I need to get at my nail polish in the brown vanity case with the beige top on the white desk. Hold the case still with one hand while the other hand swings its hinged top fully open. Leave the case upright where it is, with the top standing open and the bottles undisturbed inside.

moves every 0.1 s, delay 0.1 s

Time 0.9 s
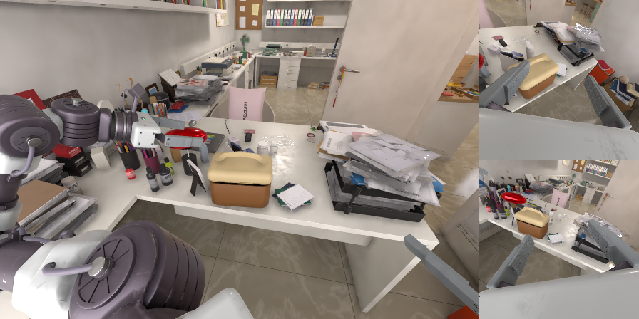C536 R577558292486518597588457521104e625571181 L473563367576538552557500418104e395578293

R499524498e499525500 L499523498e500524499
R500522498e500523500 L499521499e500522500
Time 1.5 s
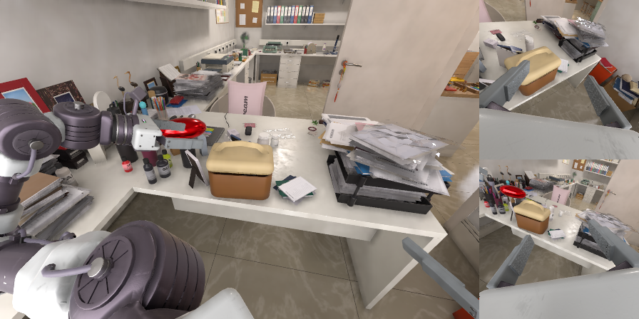C536 R577560292486518597588457521104e624573181 L473564367576538552557500418104e395579293

R500518498e500519500 L499518499e500519501
R500519499e500520500 L499518499e500519500
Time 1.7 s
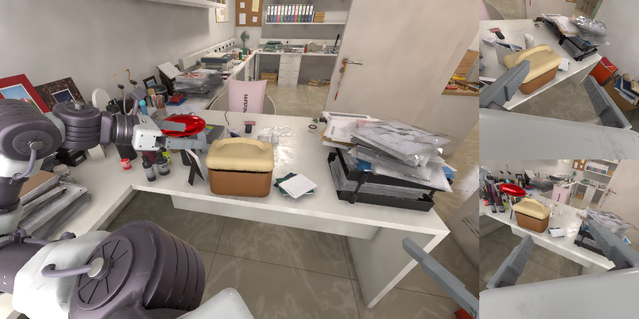C536 R577560292486518597588457521104e624572181 L474564367576538553557500418104e395579293

R499518499e500519501 L500518499e500519500
R499516499e500517501 L500516498e500517501
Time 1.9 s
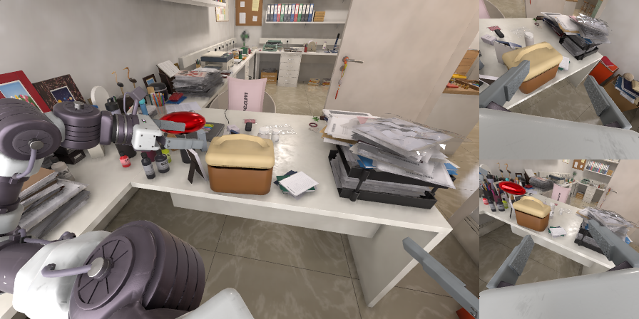C536 R577560292486518597588457521104e624572181 L473564368576538552557500418104e395579293

R500515498e500516500 L500515498e500517501
R500518498e500519500 L500517498e500518500
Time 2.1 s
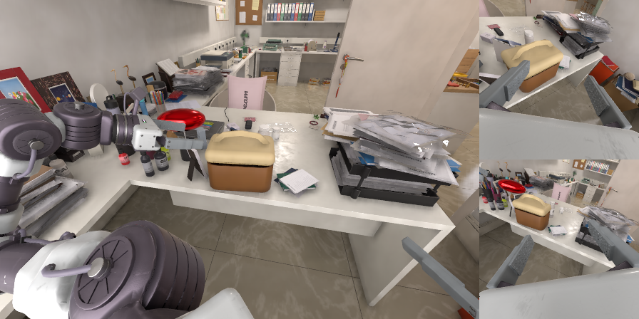C536 R577560292486518597588457521104e624572181 L474564368576538552557500418104e395579293

R500520498e500521500 L500519499e500520500
R499521499e500522500 L499520499e500521500
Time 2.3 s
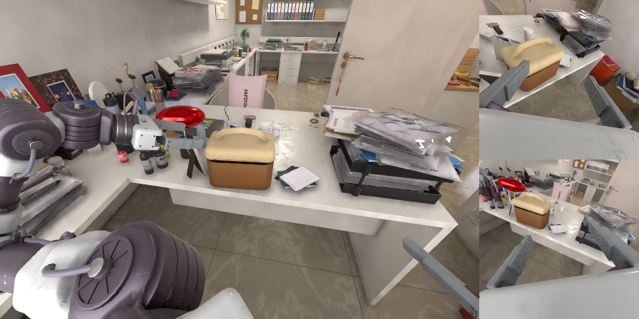C536 R577560292486518597588457521104e624572181 L474564367576538552557500418104e395579293

R499518499e500519500 L499519499e500520500
R500517498e500518500 L500517498e500518500
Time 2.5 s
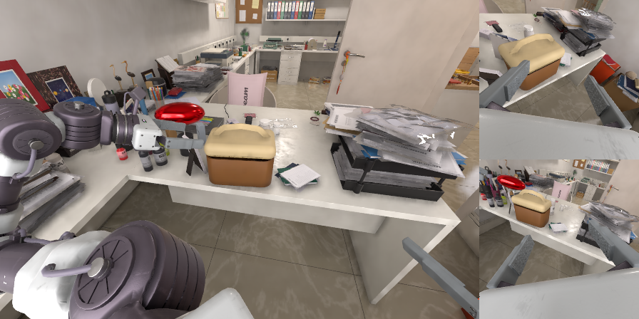C536 R577560292486518597588457521104e624573181 L473564368576538553557500418104e395579293

R500518498e500519500 L500518498e500519500
R500518498e500519500 L500517498e500519501
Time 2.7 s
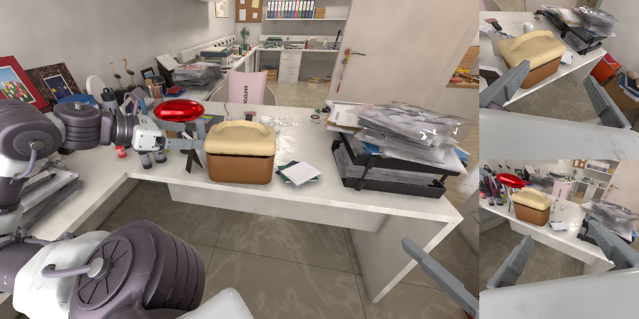C536 R577560292486518597588457521104e624573181 L473565368576538552557500418104e395579293

R500518499e500519500 L500518499e500519500
R500517499e500518500 L500517499e500518500
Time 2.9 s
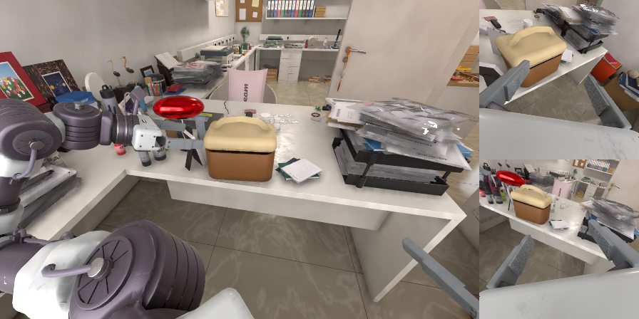C536 R577560292486518597588457521104e624573181 L474564367576538553557500418104e395579293

R499517499e500518500 L499517499e499518501
R499518498e500519500 L499517498e500519500
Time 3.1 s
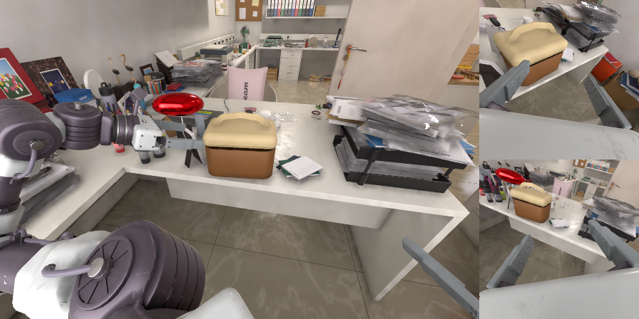C536 R577560292486518597588457521104e624573181 L474565368576538552557500418104e395579293

R499517498e500518500 L500517498e500518500
R500516499e500517500 L500516499e500517500
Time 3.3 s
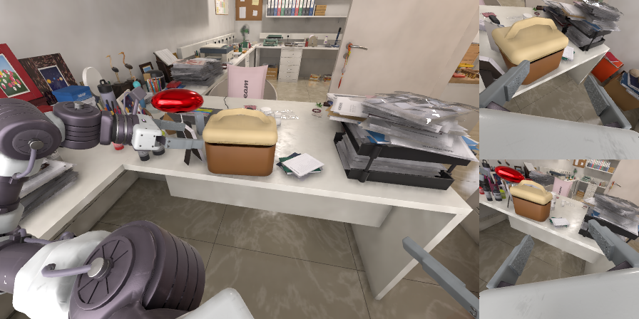C536 R577560292486518597588457521104e624572181 L473564368576538553557500418104e395579293

R500515499e500516500 L500515499e499516501
R500518499e500520500 L499518499e500519500
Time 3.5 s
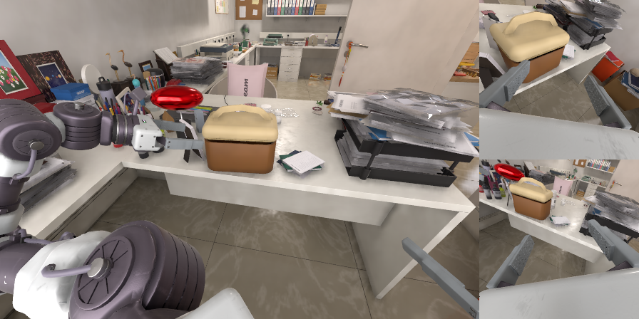C536 R577560292486518597588457521104e624572181 L474564367576538553557500418104e395579293

R500518498e500519500 L500517498e500518500
R500519498e500520500 L500518499e500519500
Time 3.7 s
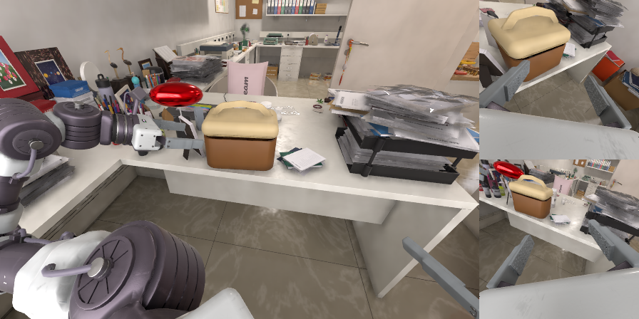C536 R577560292486518597588457521104e624574181 L473565368576538552557500418104e395580293

R500519498e500520500 L500519499e500520500
R499518499e500519501 L499518499e500520500
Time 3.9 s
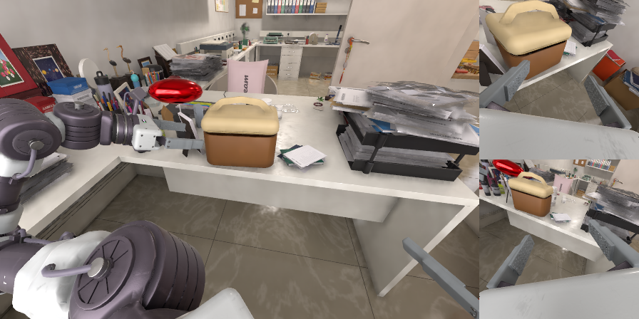C536 R577560292486518597588457521104e624573181 L474564367576538552557500418104e395579293

R499517499e500517501 L499517498e500518500
R499518499e500519500 L500518498e500519500
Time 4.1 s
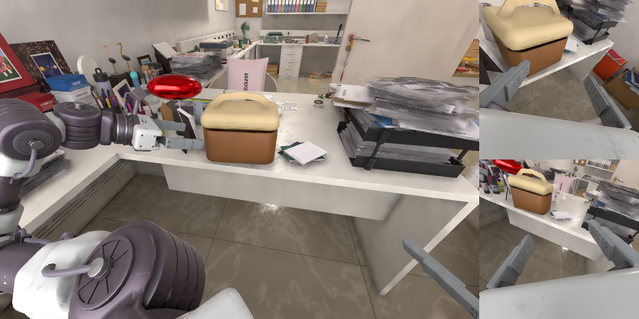C536 R577560292486518597588457521104e624573181 L473564368576538552557500418104e395579293

R500518499e500518500 L500517499e500518500
R500518499e500519500 L500517499e500518501
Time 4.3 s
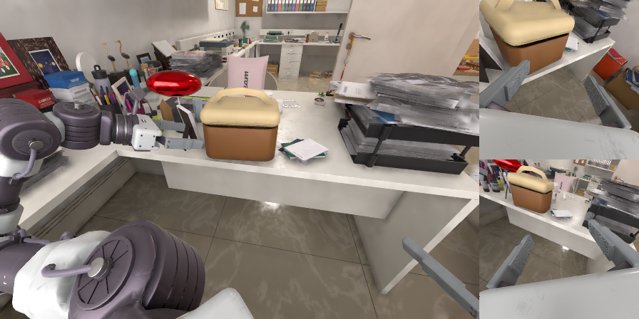C536 R577560292486518597588457521104e624572181 L473564367576538552557500418104e395579293

R500517499e500518500 L500517499e500518501
R500517498e500518500 L500516499e500518500
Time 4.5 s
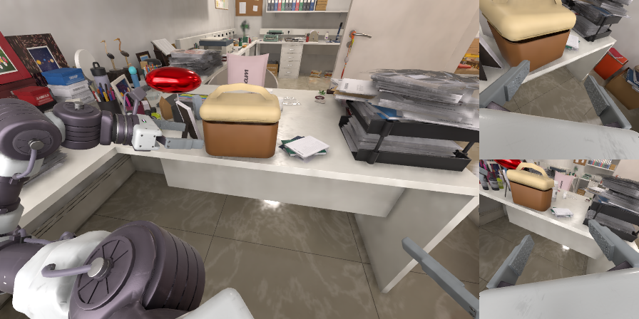C536 R577560292486518597588457521104e624572181 L473564368576538553557500418104e395579293

R500517498e500518500 L500517499e500518500
R500517499e500518500 L499517498e499518500
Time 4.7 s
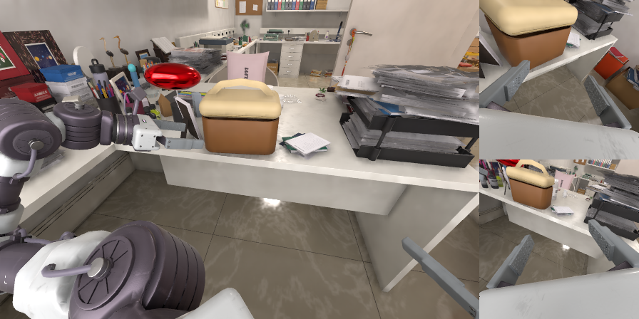C536 R577560292486518597588457521104e624572181 L474564368576538553557500418104e395579293

R500515499e501515501 L499515498e499517501
R500511499e501511501 L500511499e499513502
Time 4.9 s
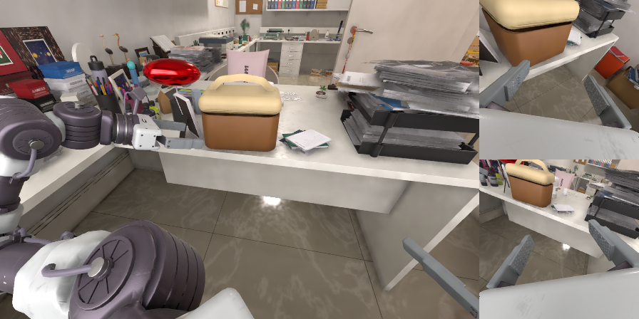C536 R577560292486518597588457521104e624572181 L474564368576538552557500418104e395579293

R499507498e501508501 L500507499e500510503
R500503499e500504501 Le500504501
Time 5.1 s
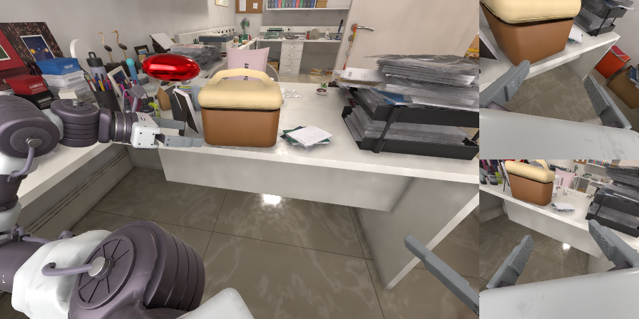C536 R577558292486518597588457521104e625570181 L473563367576538553557500418104e395577293

R499501499
hold
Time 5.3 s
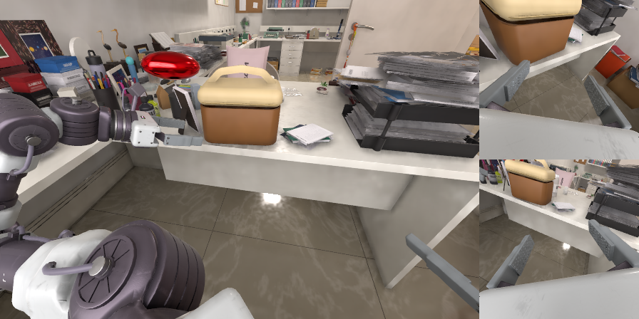C536 R577557292486518597588457521104e625570181 L473562367576538553557500418104e395577294

hold
hold
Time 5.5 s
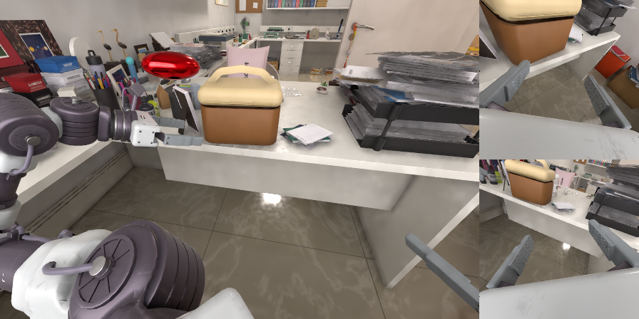C536 R577557292486518597588457521104e625570182 L473562368576538553557500418104e395577293

R494501510500499502460 L502493507501503502460
R488502523501499504460 L503486516502506504460
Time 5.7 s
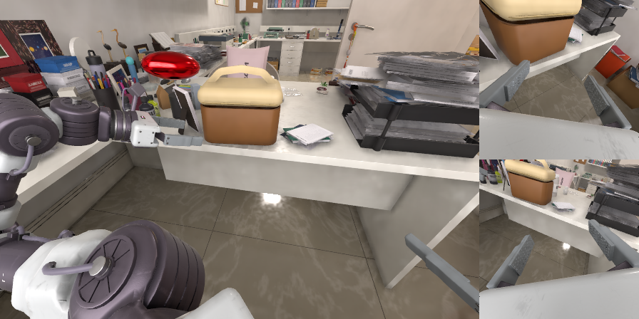C536 R577558293486518597588457521104e625570182 L473562368576538552556500417104e395577294

R481504538501498506460 L505480526502508505460
R477504546501498508460 L505475531502509506460
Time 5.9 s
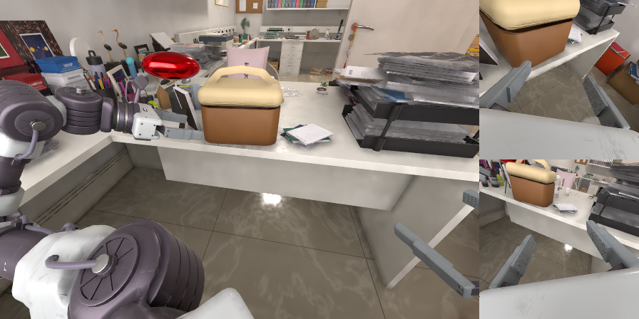C536 R574558299484517597589460521092e625572187 L474559372578540549552503415095e395573298

R474502550501498509460 L505471533502509507460e506447532
R474501550502498509500 L504470534502509507460e511445530
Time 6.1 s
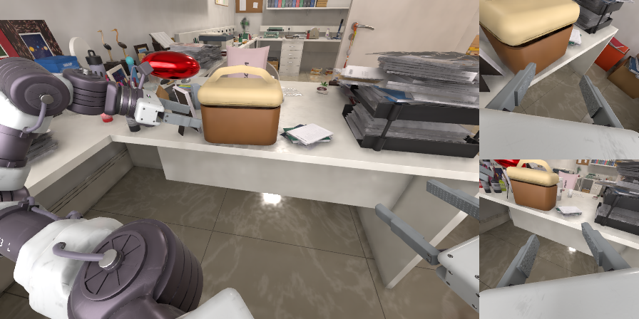C536 R569559308481516597591465523075e623575198 L475554378579543544546506411077e396565304

R474501549502498508500 L503470534503509506467e517447530
R475501548502498508500 L504471534503509505500
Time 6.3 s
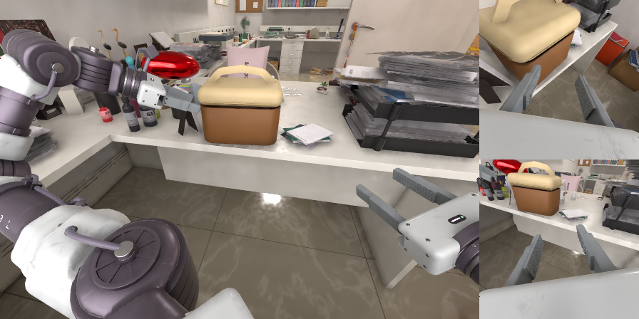C536 R564559319479513597592470524057e620579210 L476548385580546539540510409059e398553310

R476501546501498508500 L505473532503508505500
R479502542501498508500 L505476529502507505500
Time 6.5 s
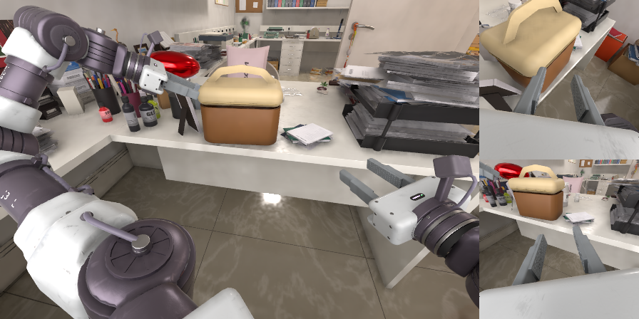C536 R558560331476511596594476526048e612585223 L477541394580549534532513406040e405538319

R480501538502498507500 L506478527502507505500
R481502537502498507500 L506480527502507505500
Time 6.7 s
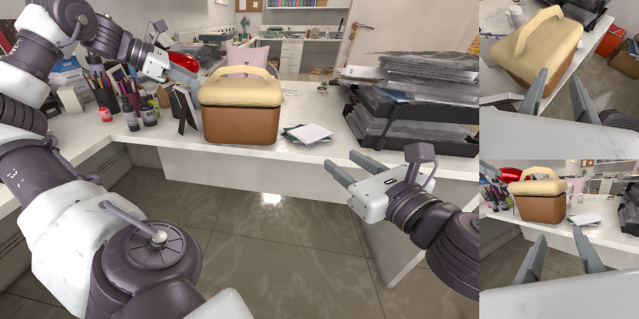C536 R555561337475510596594480527048e610586227 L478538398580551531528514405040e408533321

R482502537502498507500 L507482527502507505500
R482504538501498507500 L509482528503508505500e547452516
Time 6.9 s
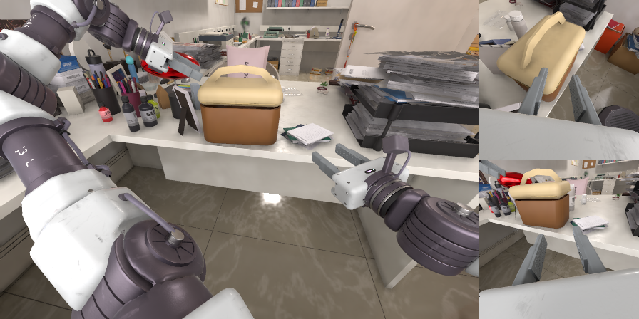C536 R551561345473508596595484528048e605589233 L480534404580553527522516404040e415523324

R481505539501498507500 L512484530503509506500e552460520
R480507541502498507500 L516488529503510507500e556474526
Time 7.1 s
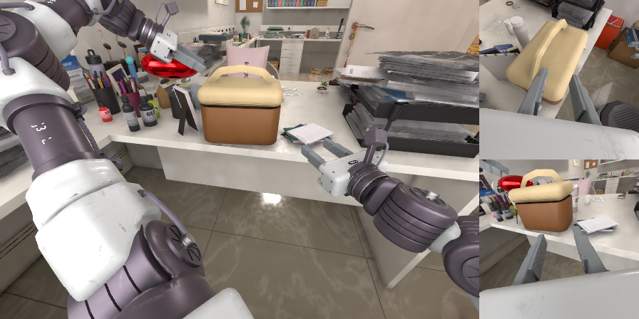C536 R548562353471506595595489530048e600590238 L482530410580556523515519403040e424512327

R480509544502498508500 L521495529503511508500
R482511542501499508500 L523502524503511507500
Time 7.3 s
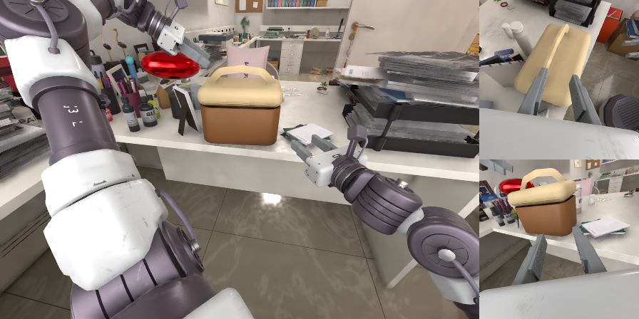C536 R542565364469503595595494532048e591592247 L487528417577561517504521402040e442505335

R486509533501499506500 L520507516503509506500
R492506519501499504500 L513506507502505503500
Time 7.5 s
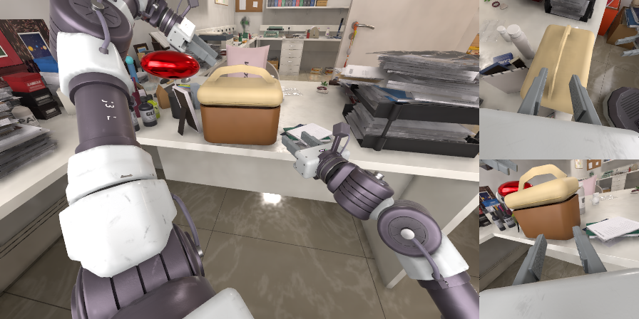C536 R540567370468502595595498532048e588592249 L490530420576564513498523403040e447506339

R497501506 L506502500501502501500
hold
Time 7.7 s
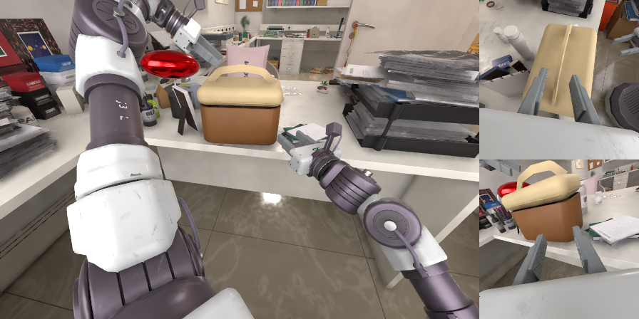C536 R538568374467500594594500533048e584592251 L492531422575565511494524403040e452508342

L500499498
hold
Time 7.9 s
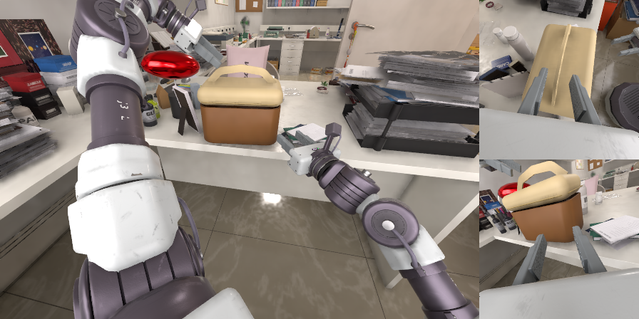C536 R538568374467500594594500533048e584592252 L493531422575565511494524403040e452508342

hold
hold
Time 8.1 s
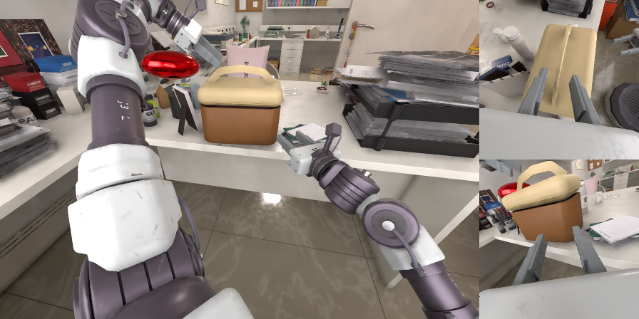C536 R538568374467500594594500533048e584592252 L493531422575565511494524403040e452508342

hold
L500498497
R500498498 L500498496
R500497498 L500498496
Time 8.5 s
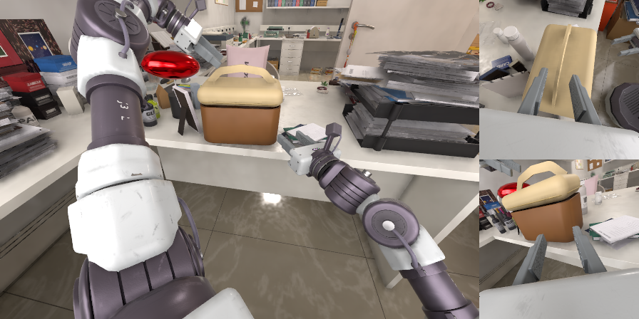C536 R539568374467500594594500533048e584592252 L493531422575565511494524403040e452508342

hold
hold
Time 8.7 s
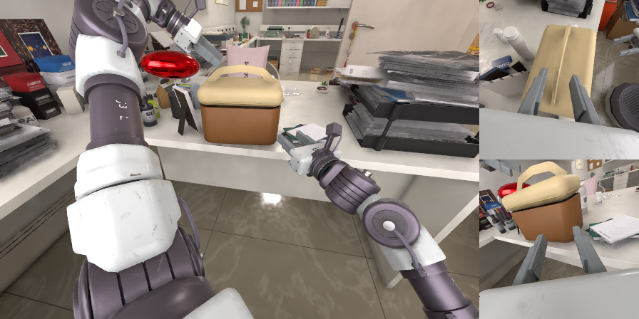C536 R539567374467500594594500533048e584592252 L493531421575565512494524403040e452508342

hold
R498499508 L506505498
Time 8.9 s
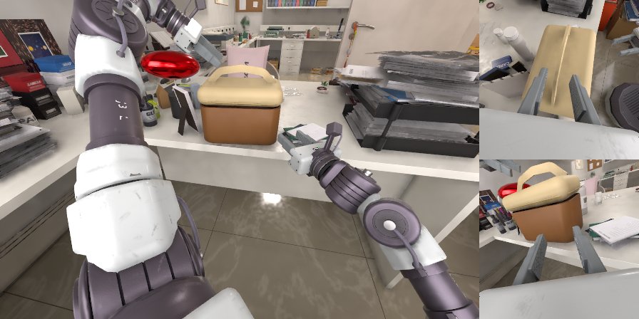C536 R539567374467500594594500533048e584592252 L493531421575565512494524403040e452508342

R497499517 L513510499500501500500
R494499522 L517514500
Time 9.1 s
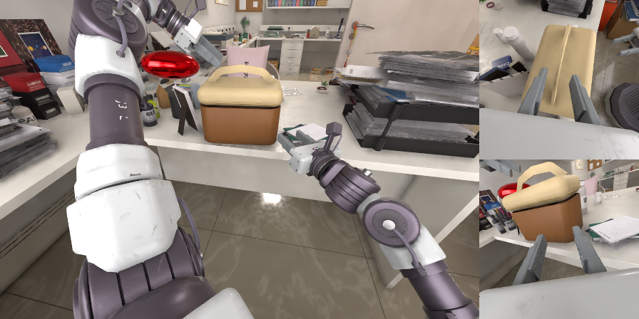C536 R539567375467500594594500533048e583592253 L493531421575565512494524403040e451508342

R493500520 L517515501
R493499515 L516513500
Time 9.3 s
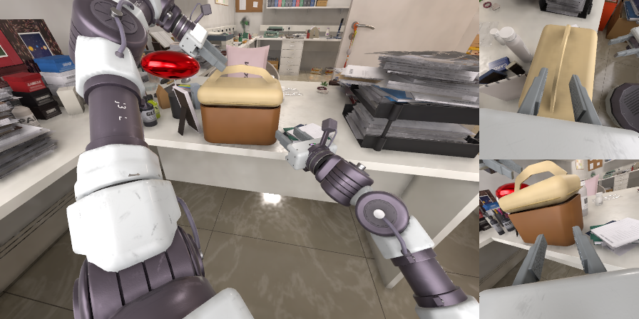C536 R538567380467500594594500533048e581589255 L497534422575565511493524403040e451508342

R495499510e491490509 L514510499
R497499507e495490507 L511508499
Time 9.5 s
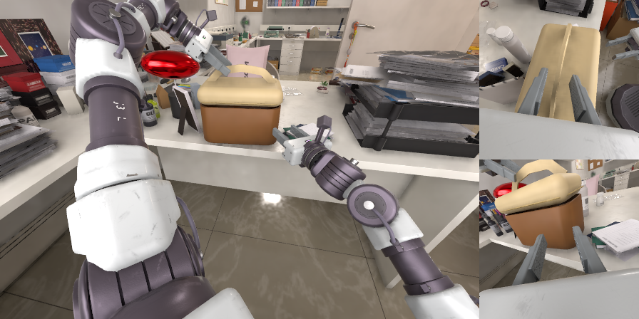C536 R536567383467500594594500533048e578587258 L500537422575565511493524403040e451509342

R498498505e497490505 L508506499
R498499504e497493503 L505503499
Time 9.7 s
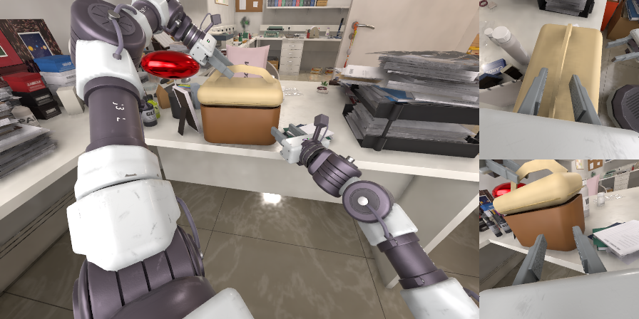C536 R536567385467500594594500533048e577584259 L503540422575565511493524403040e451509343

R499498502
hold
